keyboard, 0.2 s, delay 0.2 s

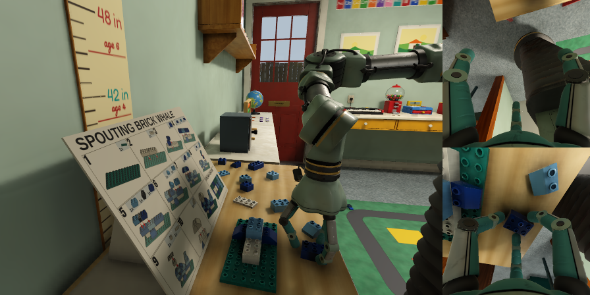R 181 311 395, 0 100 0, 92 0 -39, 45, tips 0 -31 146, 26 15 147, -27 16 147. L 328 9 241, 0 100 0, -11 0 99, 142, tips 0 82 147, 71 -41 147, -71 -41 147. Base. Camera 334, 0 27 96, 100 0 0

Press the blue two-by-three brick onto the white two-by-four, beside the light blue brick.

R> x22 thumb 0 10 0 index -9 -5 0 middle 9 -5 0
